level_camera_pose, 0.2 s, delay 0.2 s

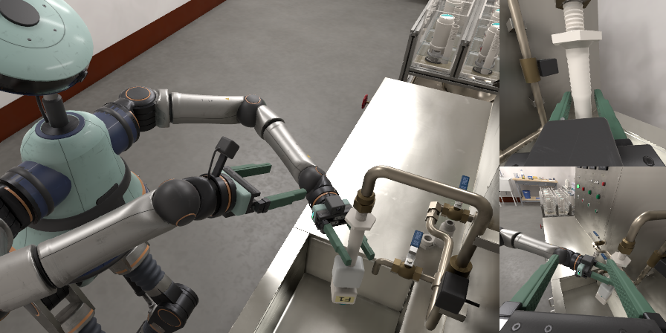R 60 541 600, 72 36 60, 64 0 -77, 80. L 216 700 559, 28 -1 -96, -96 0 -28, 38. Camera 1150, 0 65 76, 100 -1 0
R515635400572536560564500423080 L554675390528499404404500472038

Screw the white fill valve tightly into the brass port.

R515635400571536560564500423080 L552675390497500400400499503038
